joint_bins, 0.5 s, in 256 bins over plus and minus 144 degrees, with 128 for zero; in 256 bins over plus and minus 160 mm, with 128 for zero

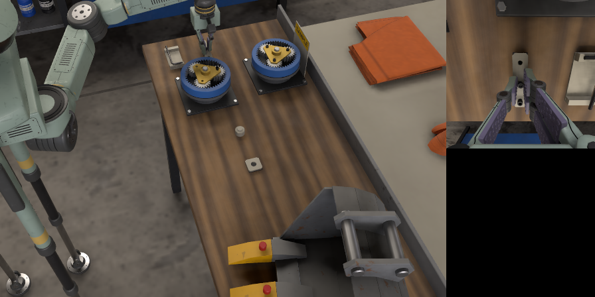R joints -66 102 83 74 80 100 84, 753 279 31, -1 0 -100, -100 7 1, 9. Torso joints 572. Base. Camera 336 -988 1181, 22 58 -79, 94 -35 0

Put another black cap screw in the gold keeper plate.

128 134 123 132 122 133 116 14 128 128 128 128
